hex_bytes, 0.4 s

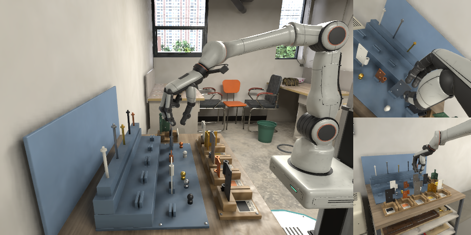R 4 238 760, -8 100 -2, -96 -8 -26, 19, tips 21 46 177, 34 87 178, 9 87 178, -14 57 94, -30 55 84. Base. Camera 359, 0 29 96, 100 0 0

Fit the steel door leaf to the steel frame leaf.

82A8E699E8007D5A8EDB9800800800800800800800800800800800800800800800800800800
